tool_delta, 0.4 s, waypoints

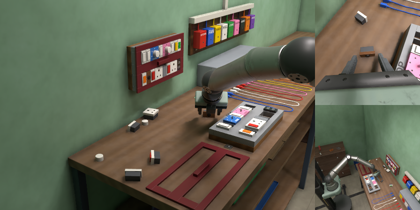R 191 513 1148, 7 75 66, 99 0 -11, 59. Base. Camera 546, 0 39 92, 100 1 0

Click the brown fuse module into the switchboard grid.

R495499516500500500500 B500500500
